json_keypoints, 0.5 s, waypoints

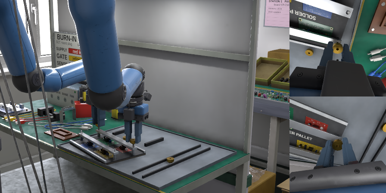R 469 37 72, 0 0 -100, 37 -93 0, 24. L 510 268 72, 0 0 -100, 7 100 0, 24. Base. Camera -534 -978 572, 70 67 -24, 69 -72 0
{"right": {"points": [469.4, 37.1, 192.0, 461.1, 57.4, 72.0, 477.6, 16.6, 72.0]}, "left": {"points": [509.7, 267.6, 191.9, 511.8, 289.5, 71.9, 508.5, 245.7, 71.8]}, "base": [0.0, 0.0, 0.000]}

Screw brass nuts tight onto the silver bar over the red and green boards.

{"right": {"points": [469.9, 36.4, 183.1, 462.5, 54.5, 63.2, 477.2, 18.3, 63.1]}, "left": {"points": [509.8, 266.9, 182.7, 511.7, 286.4, 62.7, 508.8, 247.5, 62.7]}, "base": [0.0, 0.1, 0.000]}
